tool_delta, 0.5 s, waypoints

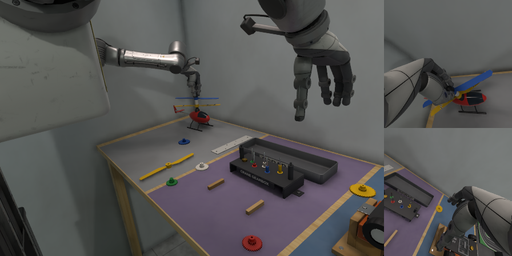R 226 151 463, 0 100 0, 83 0 55, 104, tips 9 -10 133, 25 112 135, 7 113 135, -11 113 131. L -12 249 1171, 0 100 -1, -37 0 -93, 11, tips 16 -36 134, 25 -63 135, 7 -64 135, -11 -45 61. Base. Camera 424, -4 34 94, 99 12 0

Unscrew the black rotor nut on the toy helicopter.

R500500500500500500500 L500499503501499391489t501483495i498508497m500506497r500499499 B500500500
